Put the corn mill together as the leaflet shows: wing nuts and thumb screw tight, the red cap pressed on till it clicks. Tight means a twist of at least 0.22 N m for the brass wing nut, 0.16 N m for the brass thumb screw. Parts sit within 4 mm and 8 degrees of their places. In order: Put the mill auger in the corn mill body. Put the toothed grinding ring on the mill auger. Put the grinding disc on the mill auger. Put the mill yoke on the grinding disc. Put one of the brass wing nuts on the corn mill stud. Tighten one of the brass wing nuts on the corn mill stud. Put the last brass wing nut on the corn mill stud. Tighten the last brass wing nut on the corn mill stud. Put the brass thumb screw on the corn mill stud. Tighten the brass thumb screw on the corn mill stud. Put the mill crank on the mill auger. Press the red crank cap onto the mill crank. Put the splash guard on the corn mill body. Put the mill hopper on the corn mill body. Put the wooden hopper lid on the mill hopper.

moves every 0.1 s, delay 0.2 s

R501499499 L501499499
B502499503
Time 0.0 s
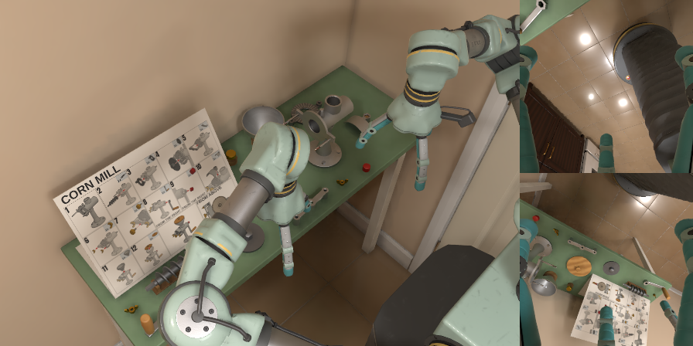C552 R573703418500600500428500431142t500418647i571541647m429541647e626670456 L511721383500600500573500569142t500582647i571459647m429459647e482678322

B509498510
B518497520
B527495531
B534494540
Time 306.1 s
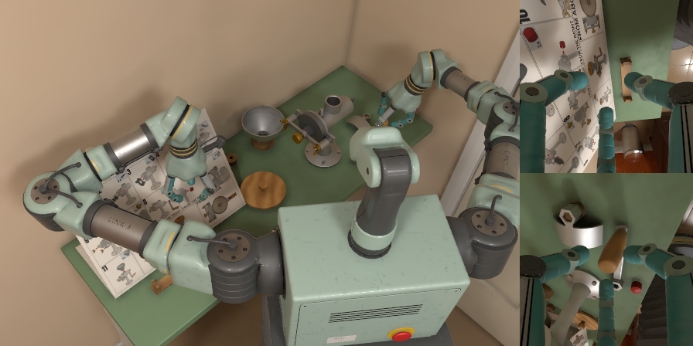C552 R595785519468594511526520406042t500471646i525514646m475514647e643718448 L463757434500600500590500456045t500530646i526485647m474485647e408710392

R494502470518491508500
R493506468519490508500
R493507468520490508500
R493507468520491507500
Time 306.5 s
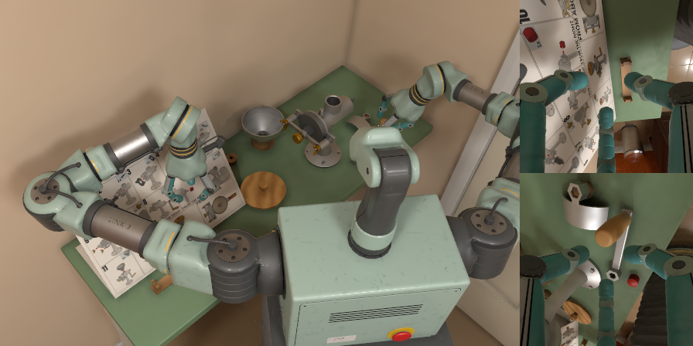C552 R592785510460588526533540415042t500471646i525514646m475514647e657722438 L464757434500600500590500456045t500530646i526485647m474485647e408710392

R493508468520492507500
R492508467521492506500
R492508468521492505500
R492508469522493504500
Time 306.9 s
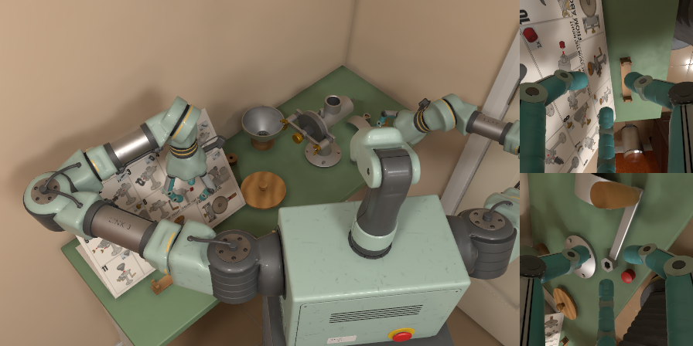C552 R590788500450576542537562431042t500471646i525514646m475514647e668728426 L464757434500600500590500456045t500530646i526485647m474485647e408710392

R491509472521494504500
R488511478519495504500
R485513485516495503500
R483515496511497501500
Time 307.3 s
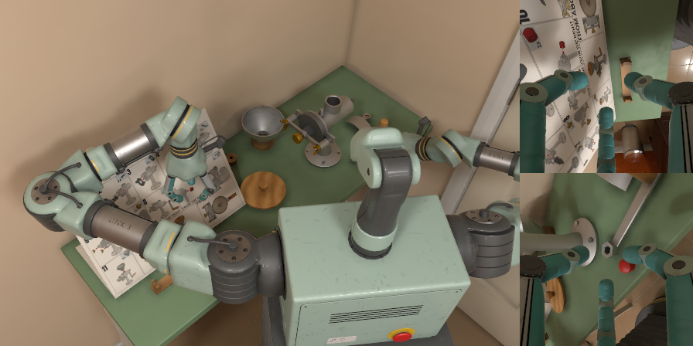C552 R586791490443561555539579453042t500471646i525514646m475514647e673736416 L464757434500600500590500456045t500530646i526485647m474485647e408710392

R484514504e486528500
R489509507
hold
hold
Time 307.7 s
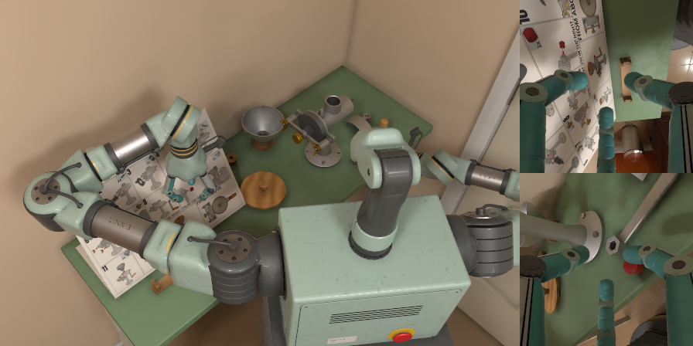C552 R580796491441555559539584461042t500471646i525514646m475514647e670746414 L464757434500600500590500456045t500530646i526485647m474485647e408710392

R500499498
hold
R499500500
R494504505500502501500
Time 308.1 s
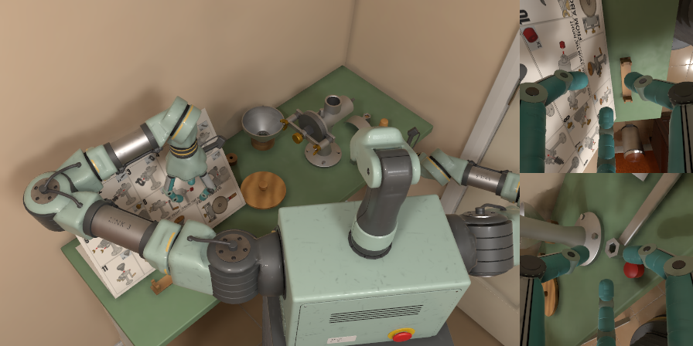C552 R580796491441555559539584461042t500471646i525514646m475514647e669746414 L464757434500600500590500456045t500530646i526485647m474485647e408710392

R488508510500503501500e484521505
R485512513e480524507
R485512513
R487511513500501500500
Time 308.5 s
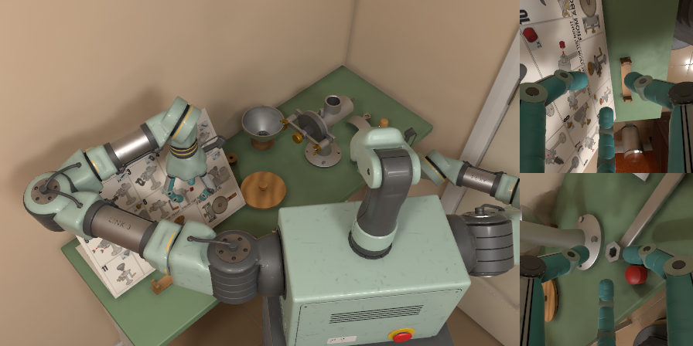C552 R577799494442555560537584460042t500471646i525514646m475514647e665751416 L464757434500600500590500456045t500530646i526485647m474485647e408710392

R488509511
R492506507
hold
Ri501503501
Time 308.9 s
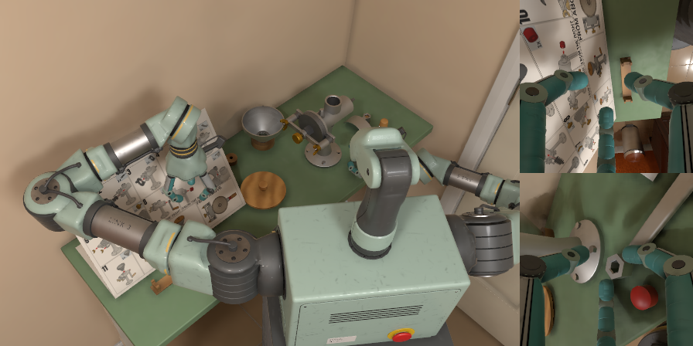C552 R573802499442555561537584460041t500471646i524512646m475514647e660755419 L464757434500600500590500456045t500530646i526485647m474485647e408710392

hold
Ri502505502
Rt500504500i498502502m504498500
Rt500511500i492498501m509495500
Rt500507498i491498497m509495497
Rt500517492i477490488m522487488
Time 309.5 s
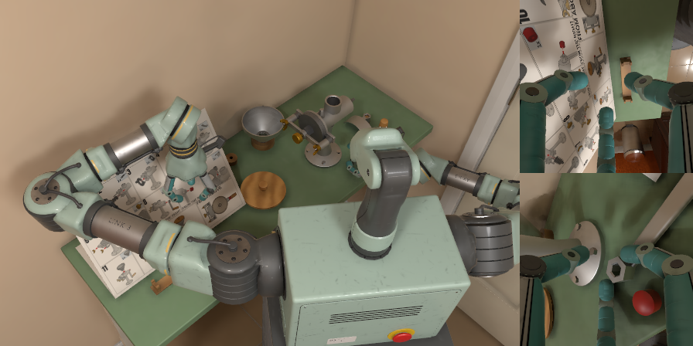C552 R573803499443555561537584460037t500474646i523511646m477513647e660756419 L464757434500600500590500456045t500530646i526485647m474485647e408710392

Rt500523486i468484478m531483478
Rt500521488i467485477m532483477
Rt500510494
Rt500500501i471494483m529494483
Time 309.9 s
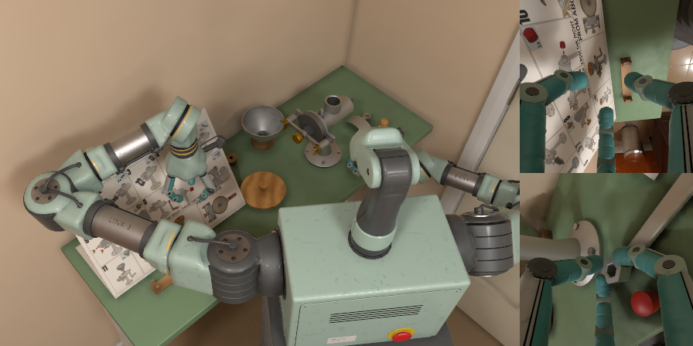C552 R572803499442555561537584460010t500497636i518501643m482501643e660756419 L464757434500600500590500456045t500530646i526485647m474485647e408710392

Rt500498502i474496486m526497486
Rt500498502i475497487m525498487
Ri476497488
Rt500498501i477498488m524499488
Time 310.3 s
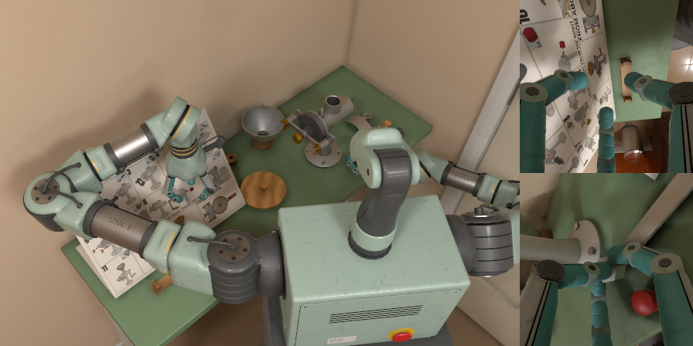C552 R572803499442555561537584460010t500498637i518500643m482499643e660756419 L464757434500600500590500456045t500530646i526485647m474485647e408710392

Ri477498489m523499489
Rt500497502i478498490m522500490
R501497499499500500500
R503491500493498503500t500498501i478498489m523499489
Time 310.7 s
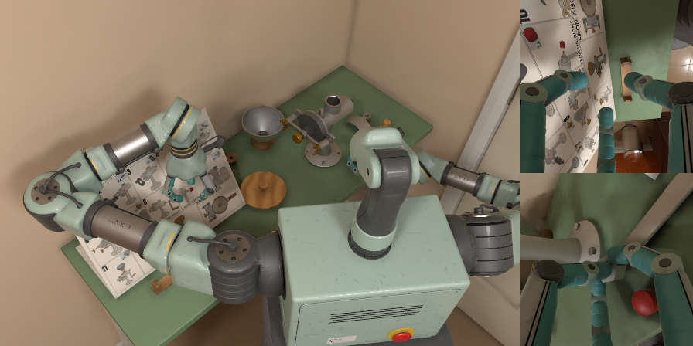C552 R572803499442555561537584460010t500497637i518500643m482499643e660756419 L463757434500600500590500456045t500530646i526485647m474485647e408710392

R506484500487497506500
R508479502484497510500e510455522
R508479503485499512500m522499490e508459518
R509479504486500513500e506469512
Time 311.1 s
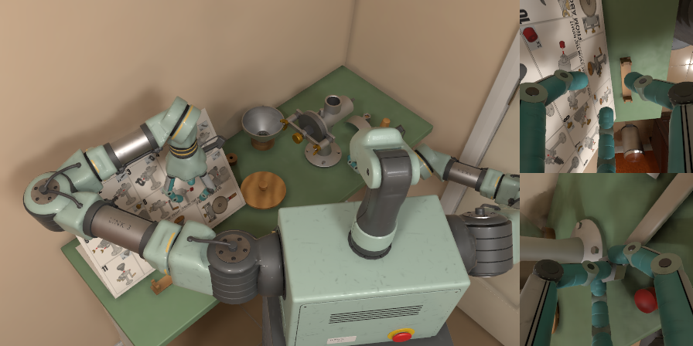C552 R573800499438558554534581453010t500497637i518500643m482500643e662747423 L463757434500600500590500456045t500530646i526485647m474485647e408710392

R509480505487501513500t500498502m523498488e503485505
R509480506487501514500e502498499
R508479507486500515500e499508497
R509478508483500517500t500497502m522498489
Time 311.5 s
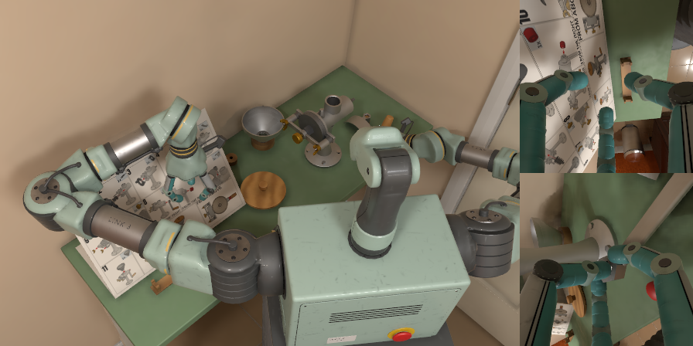C552 R576793500430556544522576439010t500497637i518500643m482500643e664739425 L463757434500600500590500456045t500530646i526485647m474485647e408710392

R510476509482500519500
R510476509481500521500
R510478508481500521500 L500499499
R508480506481500521500
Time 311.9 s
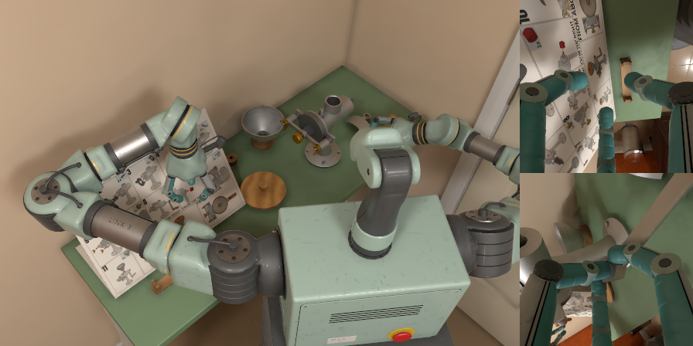C552 R579786503419547534507565425010t500497637i518500643m482500643e663742425 L464757434500600500590500456045t500530646i526485647m474485647e408710392

R507482505481500520500
R507484506481500520500
R507486506481500520500
R507489506481500520500
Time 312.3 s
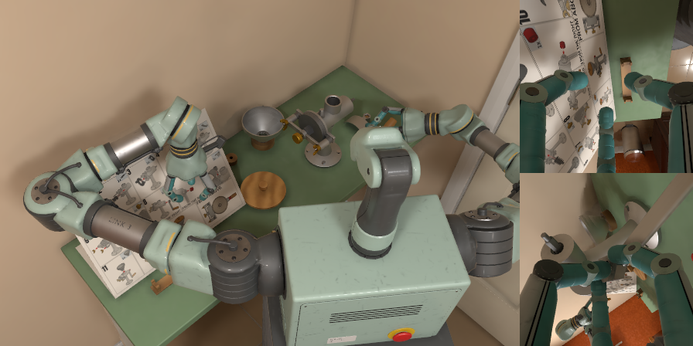C552 R582779506408532524493546411010t500497637i518500643m482500643e659746427 L464757434500600500590500456045t500530646i526485647m474485647e408710392

R506488505483500519500
R505484504487500514500
R503479502492500508500
R502474500
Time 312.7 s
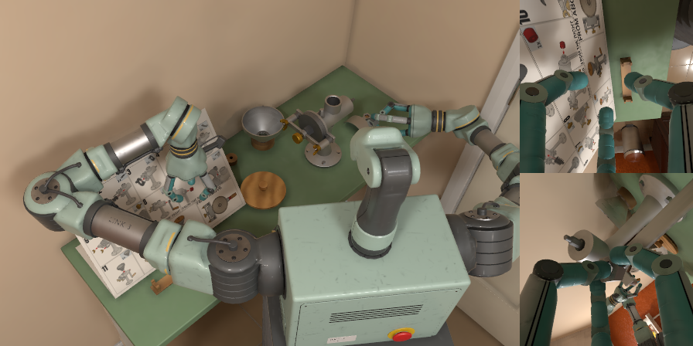C552 R584774508403513519484522404011t500497637i518502644m482499643e654749430 L464757434500600500590500456045t500530646i526485647m474485647e408710392

R501474499499500501500
R500481499
hold
hold
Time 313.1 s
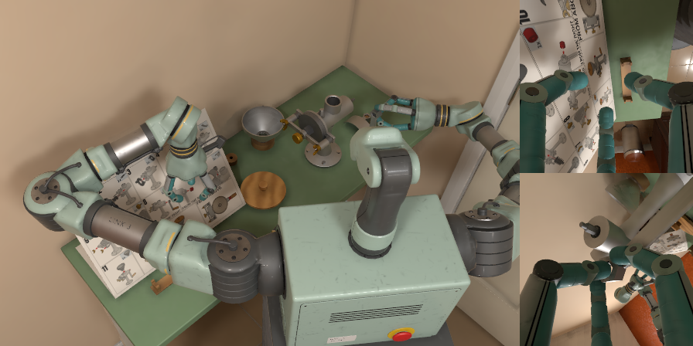C552 R585766509402509518484516403011t500497637i518502644m482499643e656746430 L464757434500600500590500456045t500530646i526485647m474485647e408710392

hold
hold
R498497508502500499500
R495496518504500498500
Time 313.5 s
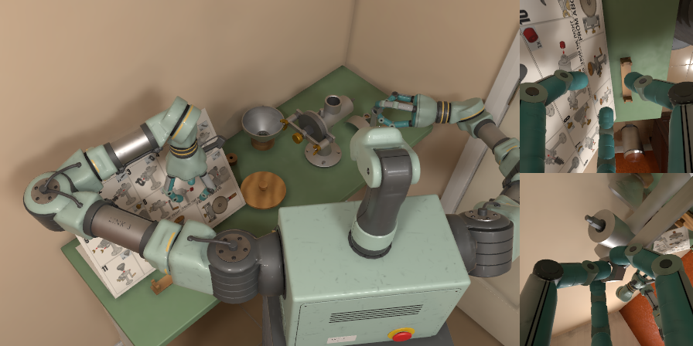C552 R585765509402509518484516403011t500497637i518502644m482499643e656746430 L464757434500600500590500456045t500530646i526485647m474485647e408710392

R492495526506501497500
R490497527506501496500
R488498524506501496500
R487500521505500496500
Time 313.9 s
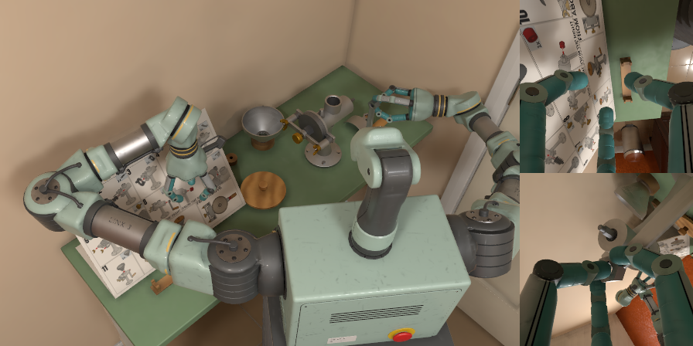C552 R583765517403511519484522404011t500497637i518502644m482499643e649744437 L464757434500600500590500456045t500530646i526485647m474485647e408710392

R485502518504500497500
R485504516503500497500
R486505512
R490506507
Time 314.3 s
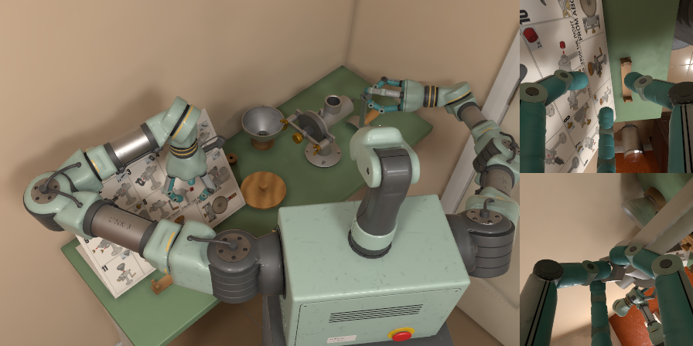C552 R578766525403514520485527405011t500497637i518502644m482499643e639742444 L464757434500600500590500456045t500530646i526485647m474485647e408710392

R494503503
hold
hold
hold
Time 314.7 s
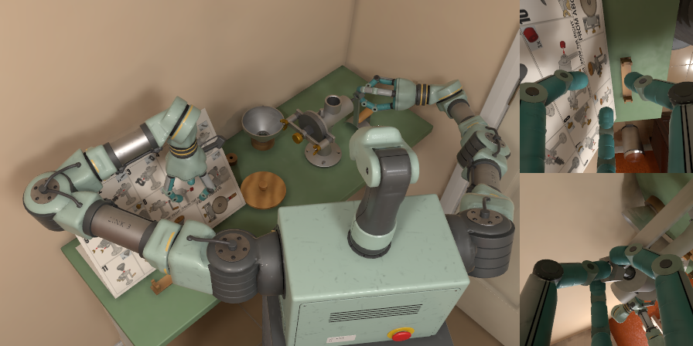C552 R575768527403515520485528405011t500497637i518502644m482499643e632741447 L463757434500600500590500456045t500530646i526485647m474485647e408710392

hold
hold
R500498496
hold
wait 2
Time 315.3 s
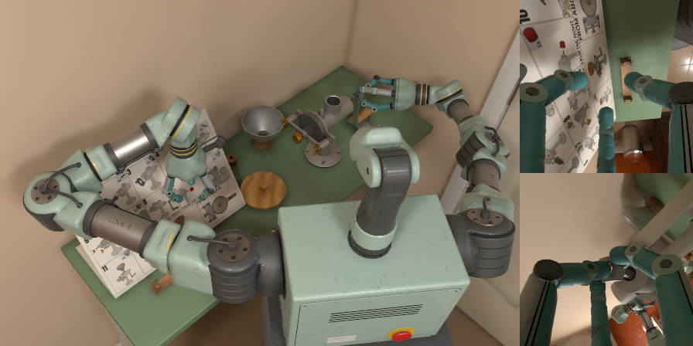C552 R575769527403515520485528405011t500497637i518502644m482499643e633742447 L463757434500600500590500456045t500530646i526485647m474485647e408710392

R500497497
hold
hold
R499498496
R497499495
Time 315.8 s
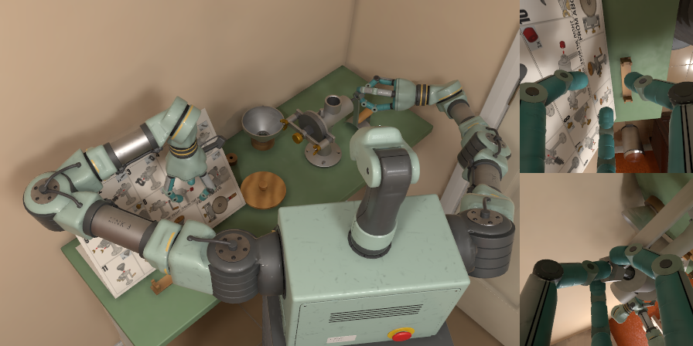C552 R575768527403515520485528405011t500497637i518502644m482499643e633742446 L463757434500600500590500456045t500530646i526485647m474485647e408710392

R496500494500499500500
R495500494500499501500
R495499494499499502500
R494499493497500503500
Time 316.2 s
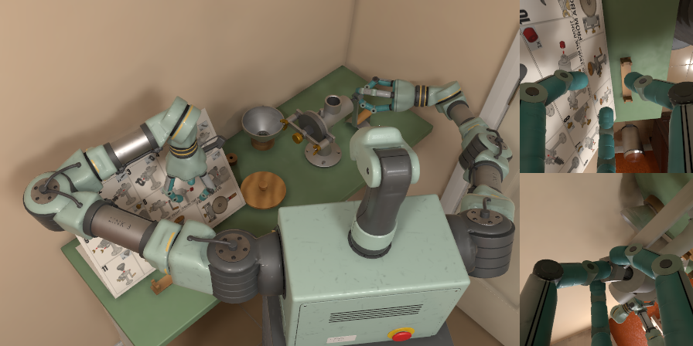C552 R574769526403515519485528405011t500497637i518502644m482499643e634742446 L464757434500600500590500456045t500530646i526485647m474485647e408710392

R495498493497500504500
R495499493496500504500
R496499493497500504500
R494499493497500504500
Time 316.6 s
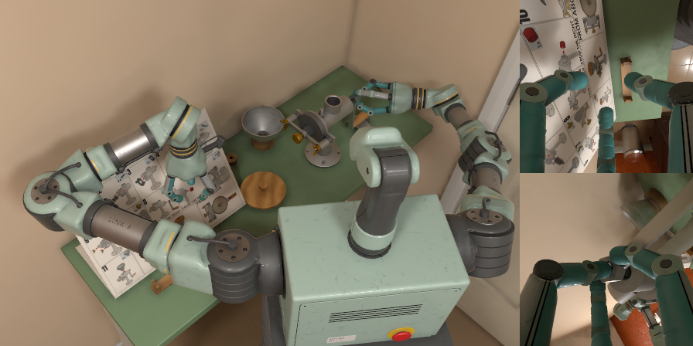C552 R572769525402511519484524404011t500497637i518502644m482499643e634744445 L463757434500600500590500456045t500530646i526485647m474485647e408710392

R495499493497500504500
R495499493497500503500
R497499494498500502500
hold
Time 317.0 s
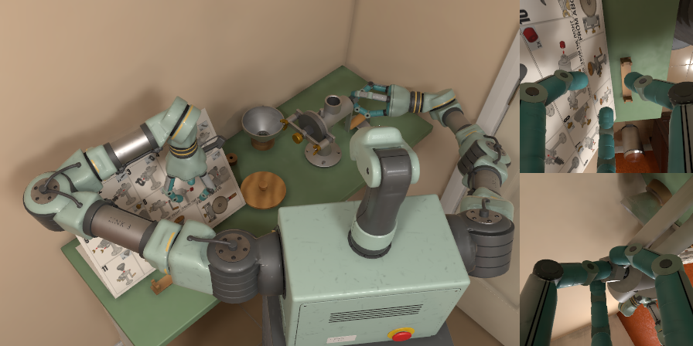C552 R570770523402507518483519403011t500496637i518502644m482499643e634746444 L463757434500600500590500456045t500530646i526485647m474485647e408710392

Rt500498502
R500498498i477496488m523499489
hold
Rm523498489
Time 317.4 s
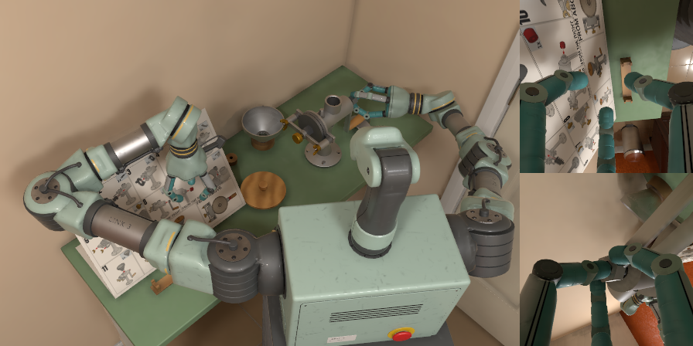C552 R570770523402507518483518403011t500496637i518501644m482499643e634747443 L464757434500600500590500456045t500530646i526485647m474485647e408710392

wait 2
Ri477497488
Rt500499501i485495492m516498492
R499498497501500499500i495499498m505500498
Rt500499500i501501500m499500500
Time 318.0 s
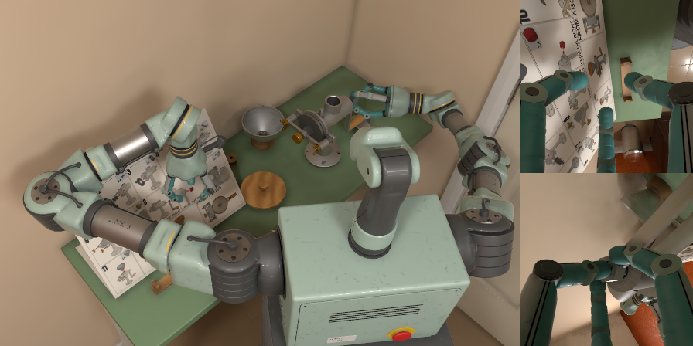C552 R570770523402507518483518403011t500496637i518501644m482499643e634747444 L463757434500600500590500456045t500530646i526485647m474485647e408710392

Rt500498500i502502500m498502500
Rt500496501i502502500m498502500
Rt500494502i503503500m497504500
Rt500483507i506507502m495510502
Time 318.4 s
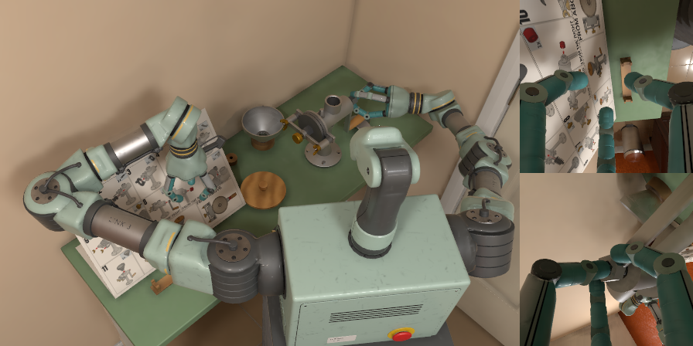C552 R570770523402507518484519403016t500495637i521502644m479499643e635747443 L464757434500600500590500456045t500530646i526485647m474485647e408710392

Rt500480508i506511503m496511503
Ri506512503m498509503
Rt500493503i505510502m499506502
Rt500497501i503509501
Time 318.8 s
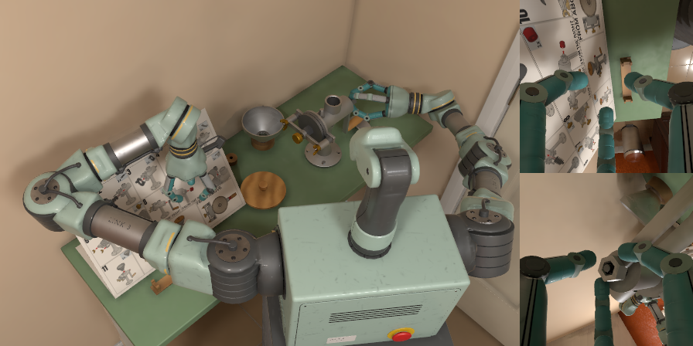C552 R570770523402507518484519403038t500475645i526512646m475511646e634747444 L463757434500600500590500456045t500530646i526485647m474485647e408710392

R500499498499500501500
R500499497498500502500i500504500
R499499497497500503500m500501500
R499499496497500503500i499502500
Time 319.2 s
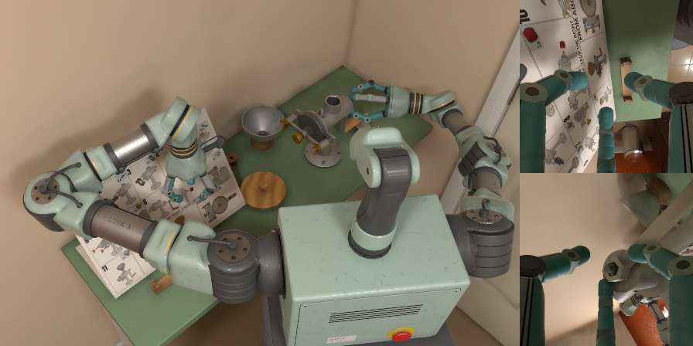C552 R570770523402507518483518403044t500472646i528518647m475513647e634747444 L463757434500600500590500456045t500530646i526485647m474485647e408710392

R498498497498500503500i499501500
R498498496498500503500
R498498496498500503500i498501500
R498498496498500503500
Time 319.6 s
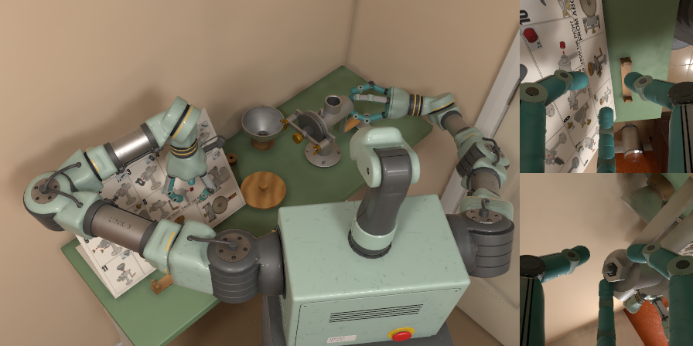C552 R570770522402504518483515403044t500472646i528517647m475514647e633748444 L464757434500600500590500456045t500530646i526485647m474485647e408710392

hold
Ri497502501
hold
hold
